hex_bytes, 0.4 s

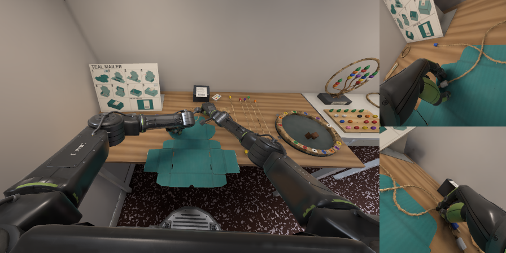R 88 604 631, -20 85 49, -30 -53 79, 0, tips 14 47 123, 24 49 125, 6 53 125, -10 43 56, -22 42 51. L -83 599 463, -1 100 2, 75 2 -66, 35, tips 14 -21 124, 24 -72 126, 6 -72 125, -10 -40 66, -22 -39 59. Base. Head 2 50. Camera 1417, 0 77 64, 100 0 0

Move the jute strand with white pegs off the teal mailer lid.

8578658387FF8087F7FFF8008008008008008008008008008008008008008008008017FE80A800800800A0C800800800800800800800800800800800800800800800800800800800800
